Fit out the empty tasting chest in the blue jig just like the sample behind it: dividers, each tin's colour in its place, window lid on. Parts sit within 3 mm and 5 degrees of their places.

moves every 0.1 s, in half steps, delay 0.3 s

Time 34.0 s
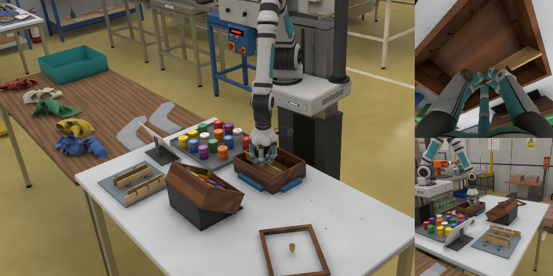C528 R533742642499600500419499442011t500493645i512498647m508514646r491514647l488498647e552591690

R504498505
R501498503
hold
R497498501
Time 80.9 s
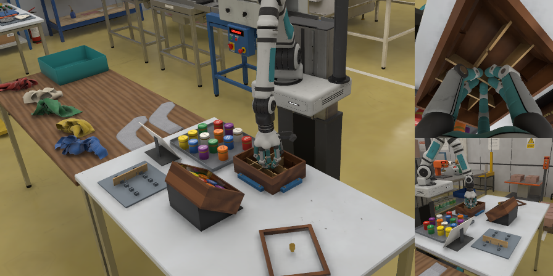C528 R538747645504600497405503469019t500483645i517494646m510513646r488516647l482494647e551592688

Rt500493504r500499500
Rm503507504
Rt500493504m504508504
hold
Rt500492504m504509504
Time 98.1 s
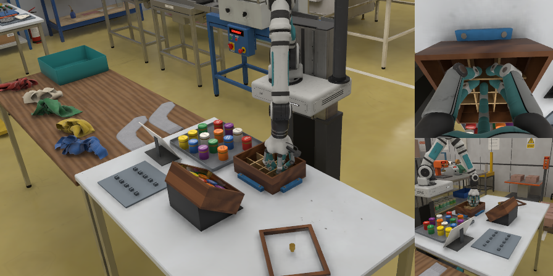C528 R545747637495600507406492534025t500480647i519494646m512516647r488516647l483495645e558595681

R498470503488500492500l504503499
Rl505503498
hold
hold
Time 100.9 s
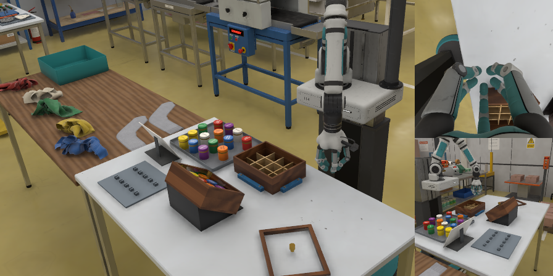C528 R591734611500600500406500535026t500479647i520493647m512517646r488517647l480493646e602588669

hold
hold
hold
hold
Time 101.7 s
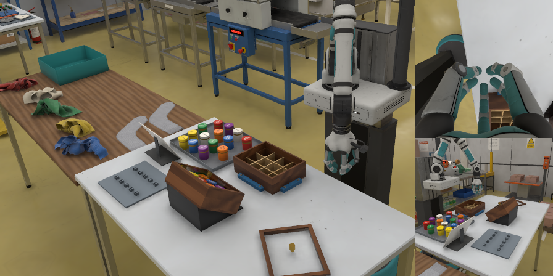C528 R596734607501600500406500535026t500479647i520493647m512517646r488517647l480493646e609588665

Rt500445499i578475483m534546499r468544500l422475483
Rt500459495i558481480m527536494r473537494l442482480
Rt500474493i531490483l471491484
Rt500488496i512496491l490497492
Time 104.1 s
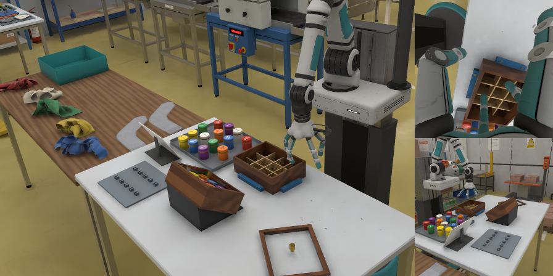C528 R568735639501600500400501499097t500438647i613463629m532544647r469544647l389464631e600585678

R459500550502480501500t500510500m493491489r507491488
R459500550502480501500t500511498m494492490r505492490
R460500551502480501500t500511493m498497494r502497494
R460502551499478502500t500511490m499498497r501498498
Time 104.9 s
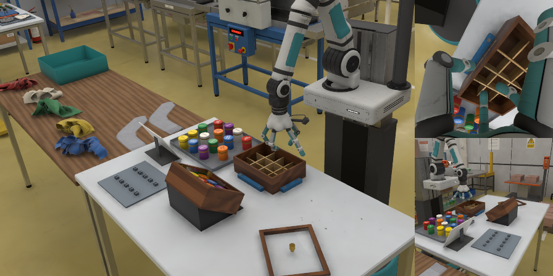C528 R550736659501600499405500469051t500463639i613463629m519526633r481526633l389464631e593585685

R465502554502478501500t500502497m499499500r501499500l498499498
R465500554500480500500t500510494i497501502m495493497r505493497l500499500
R465500554500480500500t500502497i500500499m500501500r500500501l498499498
R467500555502478501500t500498499i502499498m501502501
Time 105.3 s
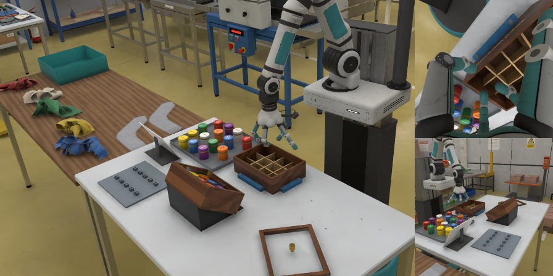C528 R542736670501600500411500454048t500466636i613464629m518525632r482525632l389464631e589586689

R467500555502478501500r497504502
R470500554502480501500l498500498
R470500554502480501500i502499498
R470502554500480500500
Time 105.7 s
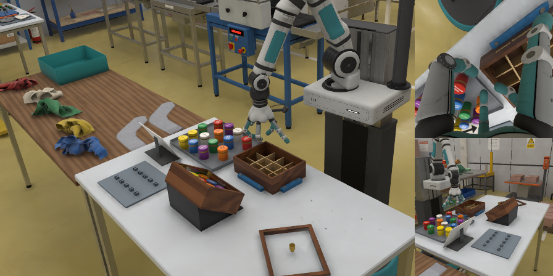C528 R534737681501600500420500441043t500470632i610464632m517524632r483524633l389464631e585587693

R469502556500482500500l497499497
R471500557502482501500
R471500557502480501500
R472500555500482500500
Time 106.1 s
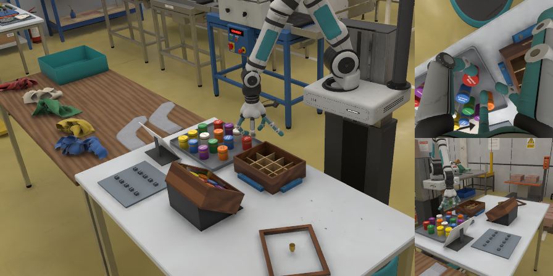C528 R527737693501600499429500429046t500469632i613463629m518525633r482525633l390464632e581588697

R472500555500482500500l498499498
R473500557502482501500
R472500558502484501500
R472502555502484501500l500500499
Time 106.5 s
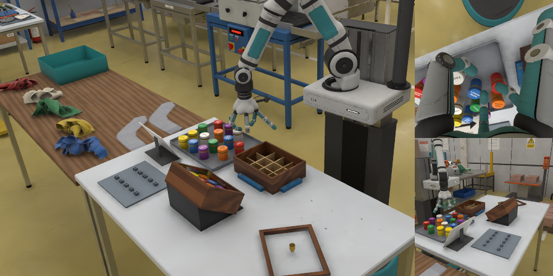C528 R520737705501600499440500420046t500469632i613463629m518525633r482525633l388464630e577590702

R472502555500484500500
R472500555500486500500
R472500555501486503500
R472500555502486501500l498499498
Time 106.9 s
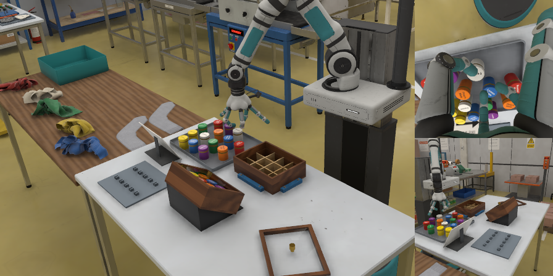C528 R514738717501600500451500413046t500469632i613463629m518525633r482525633l388464630e573592707

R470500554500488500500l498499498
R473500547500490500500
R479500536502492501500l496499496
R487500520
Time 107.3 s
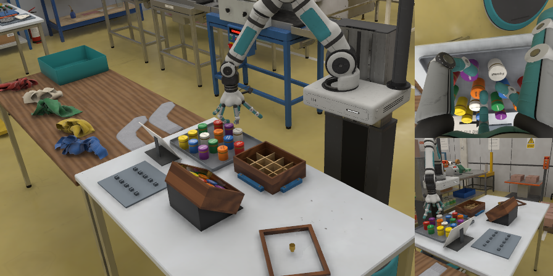C528 R507738729501600500460500408046t500469632i613463629m518525633r482525633l391465633e569596713

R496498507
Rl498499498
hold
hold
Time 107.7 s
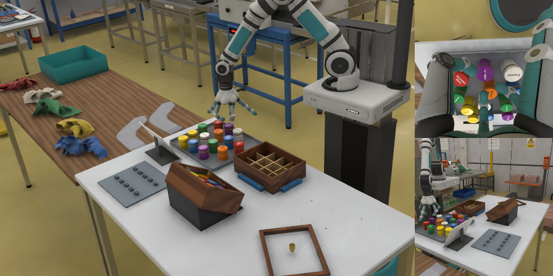C528 R503738736500600500465500406046t500469632i613463629m518525633r482525633l391465633e566598716

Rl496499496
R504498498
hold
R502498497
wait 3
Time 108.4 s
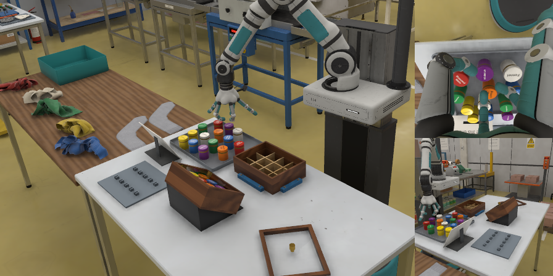C528 R503738735500600500464500407046t500469632i613463629m518525633r482525633l391465633e567598716

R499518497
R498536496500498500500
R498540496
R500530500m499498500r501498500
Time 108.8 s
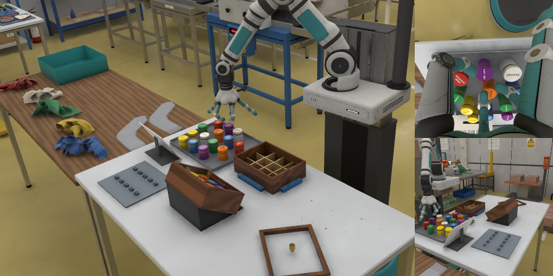C528 R503739735500600500464500407046t500469632i613463629m518525633r482525633l391465633e567598716

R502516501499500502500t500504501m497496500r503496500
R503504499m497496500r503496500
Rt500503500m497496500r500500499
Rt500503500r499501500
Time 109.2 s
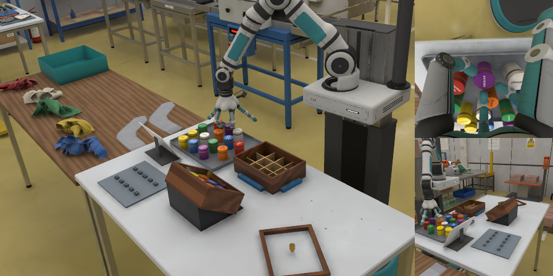C528 R502747735500600500465500406045t500469632i613463629m517524633r482524633l391465633e562602717

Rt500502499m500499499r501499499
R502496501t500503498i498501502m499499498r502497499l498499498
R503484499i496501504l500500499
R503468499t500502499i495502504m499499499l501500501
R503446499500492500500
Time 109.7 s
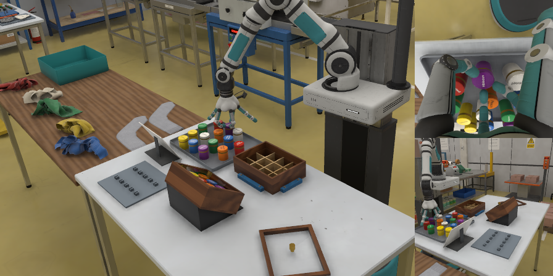C528 R503747735500600500465500406038t500473633i613463629m515521633r483523632l391465633e561603717

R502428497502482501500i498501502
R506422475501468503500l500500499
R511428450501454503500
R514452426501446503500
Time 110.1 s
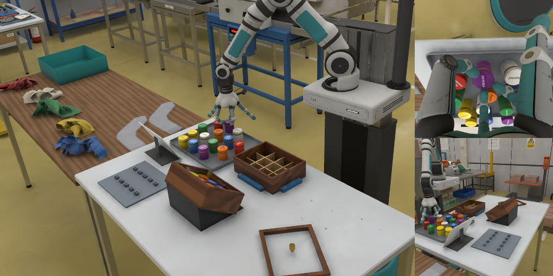C528 R503740735500600500467500406037t500473633i606466635m515521632r484522633l393465635e565599716

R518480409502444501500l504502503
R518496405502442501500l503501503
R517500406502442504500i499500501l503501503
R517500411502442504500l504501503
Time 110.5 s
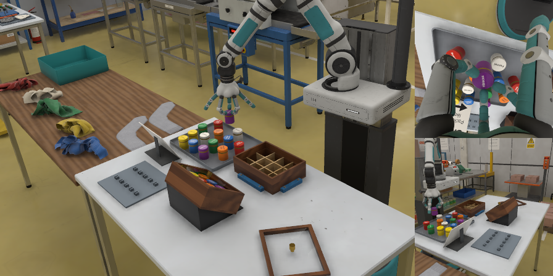C528 R504726725498600500498500400037t500473633i607465635m515521632r484522632l394465634e576591710

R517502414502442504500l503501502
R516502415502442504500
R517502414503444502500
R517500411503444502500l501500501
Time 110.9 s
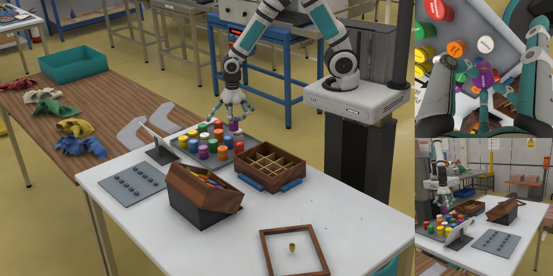C528 R508726705495600502540503408037t500473633i606465635m515521632r484522632l397467638e580589702

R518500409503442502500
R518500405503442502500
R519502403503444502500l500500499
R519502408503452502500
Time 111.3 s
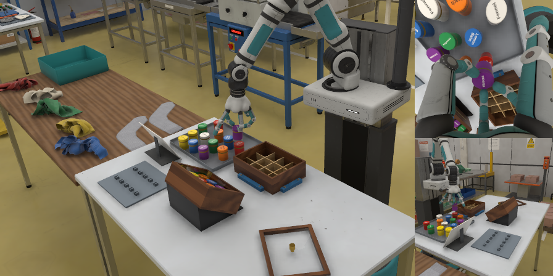C528 R511727686493600502575507434037t500473633i606465635m515521632r484522632l399467639e582588695

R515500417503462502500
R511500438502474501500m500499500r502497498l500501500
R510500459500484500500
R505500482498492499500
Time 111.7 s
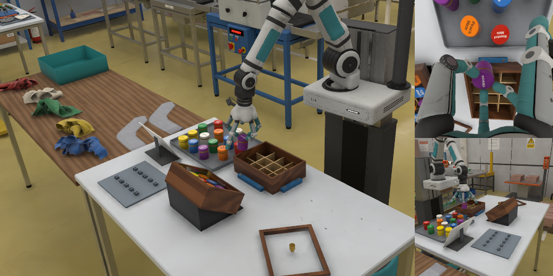C528 R515727665490599503595510469037t500473633i606465635m515521632r484522632l401467639e584588687

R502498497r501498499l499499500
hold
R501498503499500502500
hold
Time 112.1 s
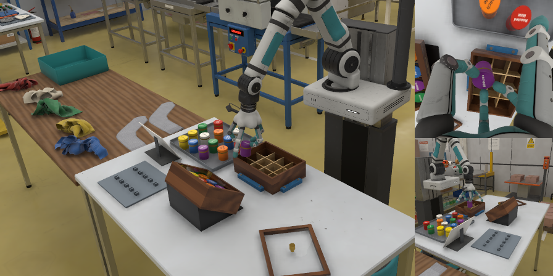C528 R517728655489599503598511483037t500473633i606465635m516521633r485522632l400468639e584589684

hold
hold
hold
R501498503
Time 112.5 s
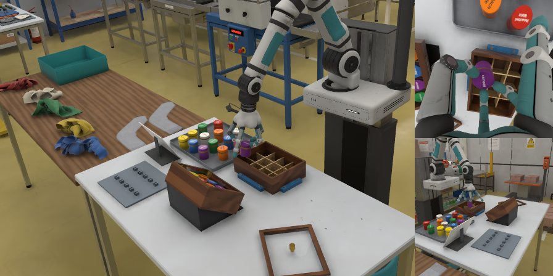C528 R517728655489599502598511483037t500473633i606465635m516521633r485522632l399467639e584589684

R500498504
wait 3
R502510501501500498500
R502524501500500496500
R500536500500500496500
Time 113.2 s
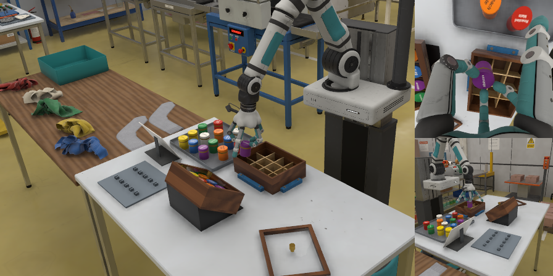C528 R517728655489599502598511483037t500473633i606465635m516521633r485522632l399467639e584589684

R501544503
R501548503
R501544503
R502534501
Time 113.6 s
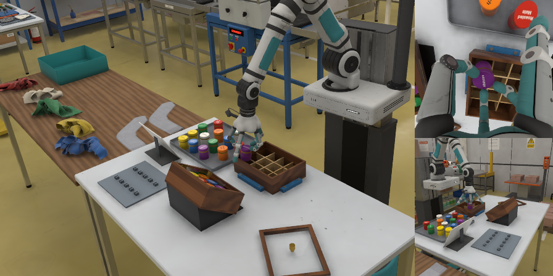C528 R517734655492600503598509483037t500473633i606465635m516521633r485522632l399467639e580591682

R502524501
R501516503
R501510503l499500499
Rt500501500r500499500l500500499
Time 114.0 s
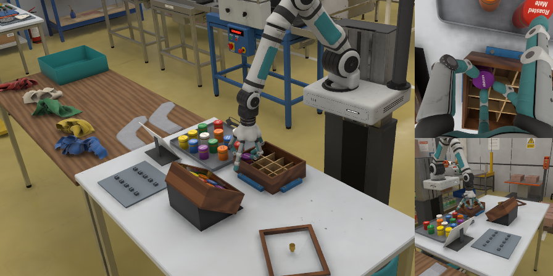C528 R517743655492600503598509483037t500473633i606465635m516521633r485522632l399467639e573595679

R502504501t500499501m500500499r500500499l500500501
Rm500501500r500501500
Rt500498501m501501500r499501500
Rt500497501
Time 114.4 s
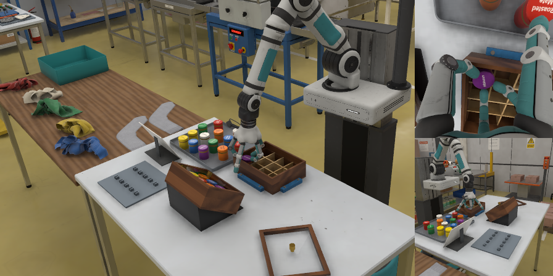C528 R517744655491600503598510483037t500474632i606465635m516521633r484522632l399467638e572596678

Rm501501500
R501500503t500496501
R501486503
R496472507t500495502m501501500r500501500
R485464524499502497500t500497501i502499498m502503500r499502500l496499497
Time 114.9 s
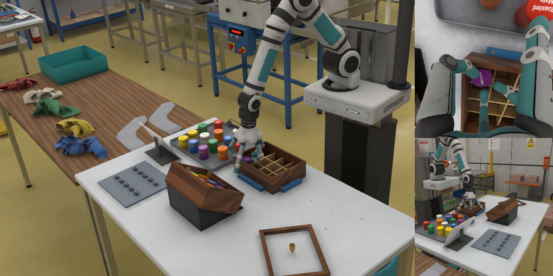C528 R517745655490600503598510483039t500473632i606465635m517522633r484523632l399467639e572596678

R470466543498506496500t500499500i504499496r498502500l492498494
R453478558498508496500i506498495m501502500l492497493
R446492570497510493500l493498494
R444500573498512492500i504499497
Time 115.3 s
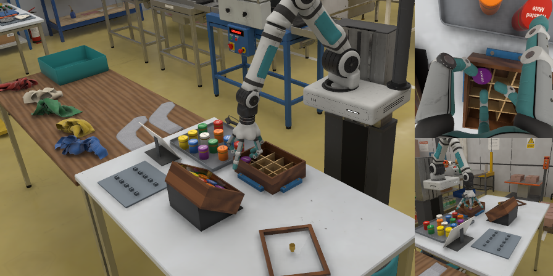C528 R515740657492600503598509483043t500469633i606465635m517523633r484523632l399467639e574594680

R445502571497512493500
R450502563499510494500
R457502556500508496500l496499496
R469502542
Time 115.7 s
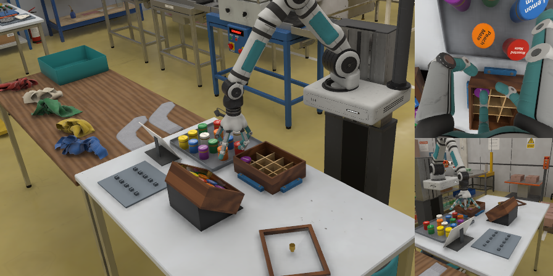C528 R504737671496600501597504475046t500469633i612463630m518525633r482525632l392465634e569596687

R482500529500502500500
R491498513500502500500l494498494
hold
hold
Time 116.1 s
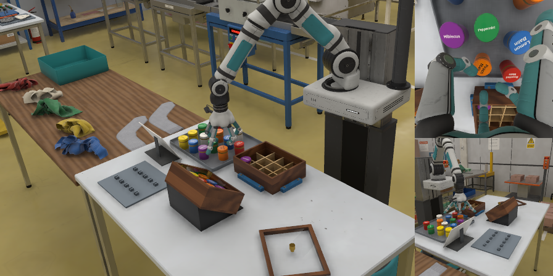C528 R495738682500600500595500470046t500469633i612464630m518525633r482525632l392465634e562600692

Rl496498496
hold
hold
Rl497499497
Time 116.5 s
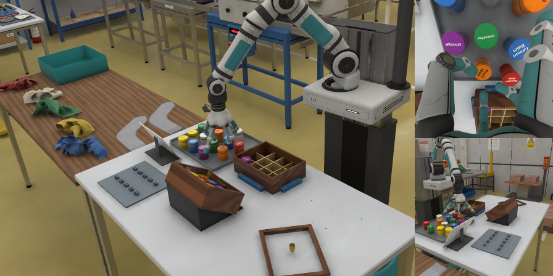C528 R493738684500600500595500469046t500469633i612464630m518525633r482525632l390465632e562601693

R503498499
hold
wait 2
R501518498
R500536496
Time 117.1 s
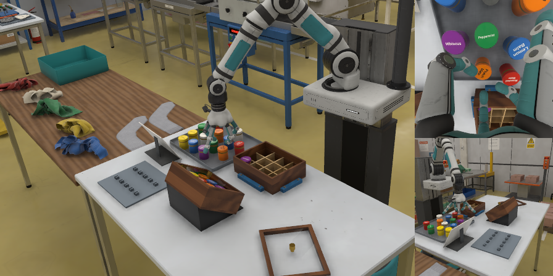C528 R493738684500600500595500469046t500469633i612464630m518525633r482525632l389464630e562601693

R499540497
R500530500
R502516501
hold
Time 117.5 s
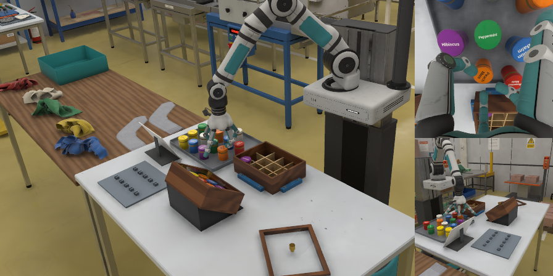C528 R493743683500600500595500469046t500469633i612464630m518525633r482525632l389464630e559603692

hold
Rm499499500r501499500l499500499
Rt500504500m497496500r503496500
hold
Rt500503500m497496500r503496500
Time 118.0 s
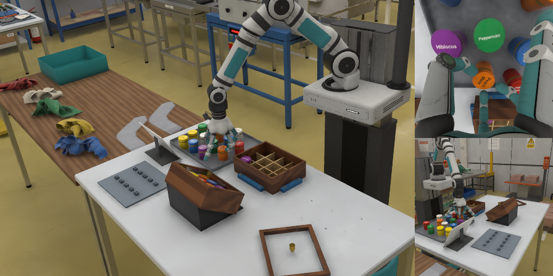C528 R493747683500600500595500469046t500469633i612464630m518525633r482525632l389464630e557605692

Rt500503500m498497500
Rt500502499m499499499r501500499
Rt500503499i499500501m499499499r501499499l501500500
Rt500503498i497501503l502501502
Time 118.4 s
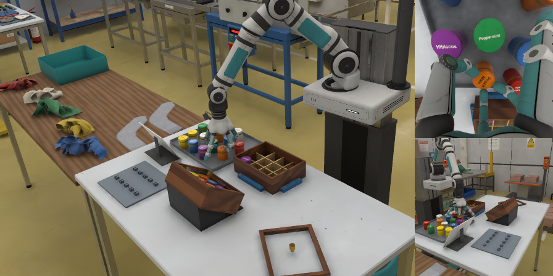C528 R493747683500600500595500469037t500473633i612464630m515521633r485521632l390464632e557605692

R503496499i496501504m498498499r501498499l503501502
R503486499i496501504l501500501
R502470501l501500501
R502448501500504500500t500503499i498501501l503501502
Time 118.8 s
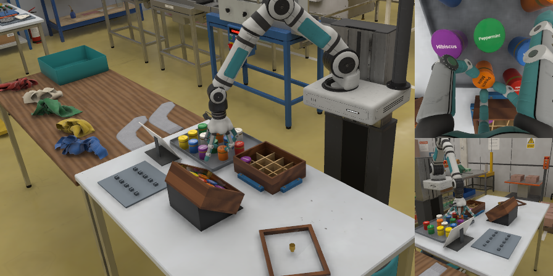C528 R493747683500600500595500469037t500473633i610464632m515521633r485521632l393465634e557605692

R506430499500508500500i499501501m498498498l501501501
R519422486500514500500i497501502l501500500
R536426470500520500500i496501503l502501501
R557452451500524500500i497501502
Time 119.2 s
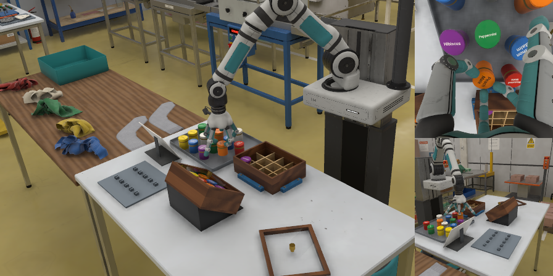C528 R493739683500600500594500467037t500473633i605466636m515521633r485521632l395466636e560602692

R572480439500528500500i497501502l504501503
R579498432500530500500
R581502433498530499500
R580502435498528499500
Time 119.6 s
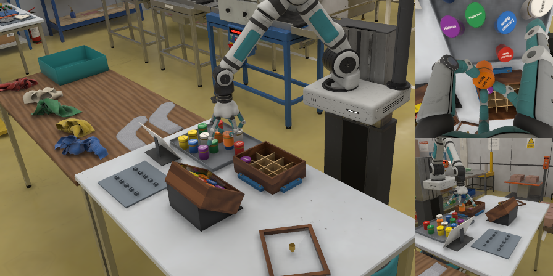C528 R502726675500600500588500453037t500473633i602467638m515521633r485521632l397467637e572593691

R580502435498528499500
R578502434500528500500
R577502435498528499500
R573502442498522499500
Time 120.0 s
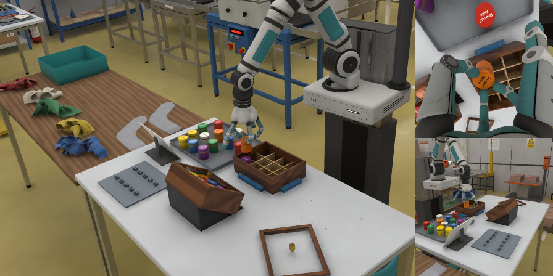C528 R519727660500600500576501435037t500473633i601467639m515521633r485521632l400467639e582589687

R564502448498518499500
R549500460498512499500
R533500474498508499500
R515498488
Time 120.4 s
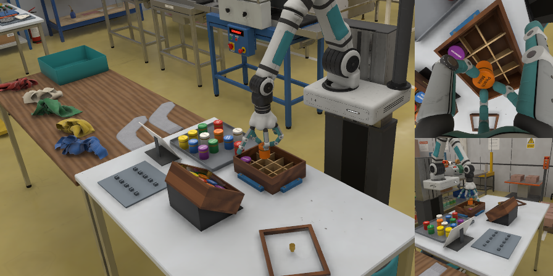C528 R535728647499600500562501422037t500473633i601467639m515521633r485521632l400467639e589587683

hold
R501498503
hold
hold
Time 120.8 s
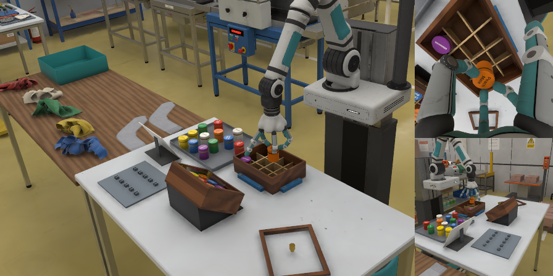C528 R541728641499600500558500419037t500473633i601467639m515521633r485521632l400467639e592586681

hold
R500500504
hold
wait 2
R500512500502500501500
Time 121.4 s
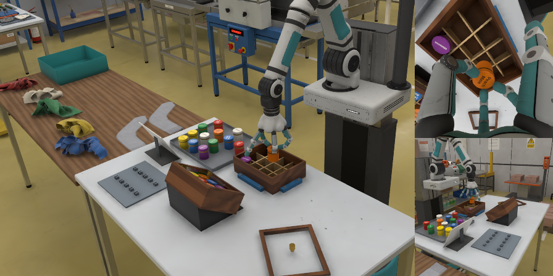C528 R541728642500600500558500419037t500473633i601467639m515521633r485521632l400467639e592586681

R499526497
R499538497502500501500
R499544502
R501546503
R501544503
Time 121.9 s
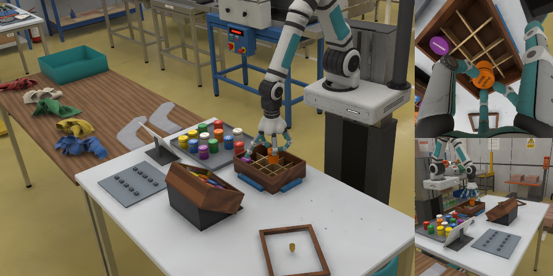C528 R541731641499600501558501419037t500473633i601467639m515521633r485521632l400467639e590587679

R501536503
R501526503
R502514504
R501508503i499500500m499499499
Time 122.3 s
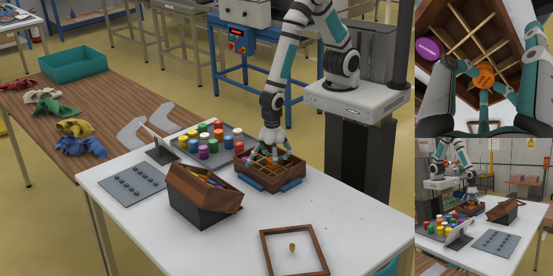C528 R541741641499600501558501419037t500473633i601467639m515521633r485521632l400467639e584592673

R501504503t500501500m500499500r500499500
Rt500499500i501500500m500501500r500501500
Ri500500501r499501500
Rt500498500i500500501m501501500
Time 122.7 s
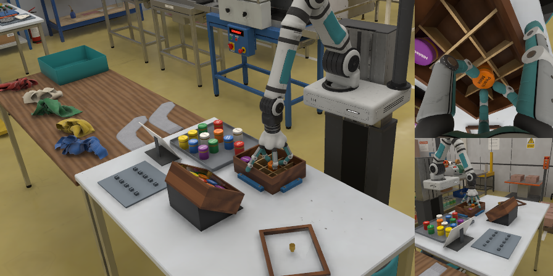C528 R541745641499600501558501419037t500473633i600467639m515521633r485521632l400467639e581594671

Rt500498500i499500500m501501500r499502500
Ri496501502m501501500r499501500
R501496503i494502503m501501500
R499480502i499500500
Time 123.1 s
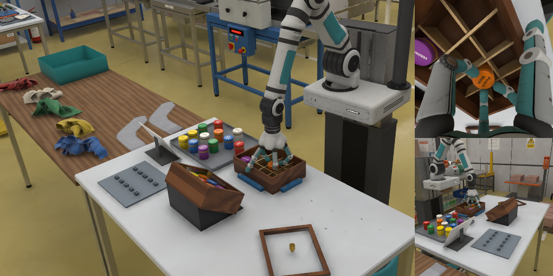C528 R541746641499600501558502419038t500472633i602467638m515522633r484522633l399467639e581594671

R496464507t500499500i500500499m501501500r499501500l502500501
R483458534t500497500i503499497m502502500r499502500
R471464564500502500500t500498500i507498495r499502500l497499498
R461478587500504500500i508497494l492498494
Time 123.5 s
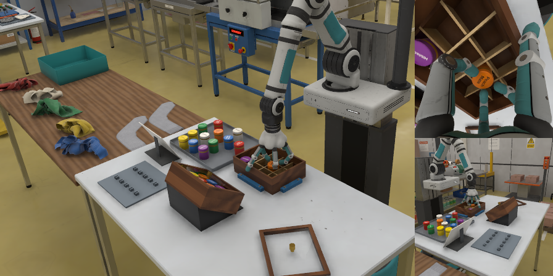C528 R541744642499600502558502419041t500471633i598469641m516523633r483523633l399467639e582593672

R457492596500506500500i515495488l490497492
R455500600500506500500l491497493
R452500600500504500500i510497492l494498495
R452500600500504500500i507498494
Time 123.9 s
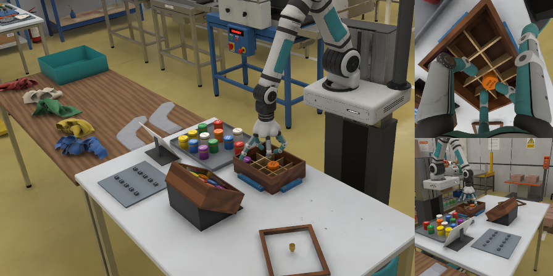C528 R535737653499600501557501418046t500469633i599468641m518525633r482525633l397466638e584589681

R454500601502506501500i504499496l498500499
R455502600502506501500i502499498l499500499
R455502600502506501500
R455500600500506500500i502499498l499499499
